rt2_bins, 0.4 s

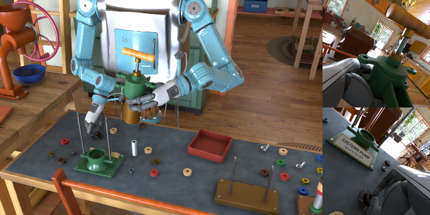R 375 -101 18, 0 0 -100, 97 -24 0, 0, tips 17 35 107, 19 55 109, 6 44 64. L 554 163 332, 5 -95 -30, -100 -6 4, 46, tips 14 -17 124, 23 -77 125, 5 -79 125. Base. Camera 1319 493 788, -82 -26 -51, -30 95 0

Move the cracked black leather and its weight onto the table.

0 128 128 127 128 128 128 249 128 121 131 127 134 131 128 128 128 128 128 128 128 128 128 172 128 128 128 128 128 128 128 128 128 128 128 128
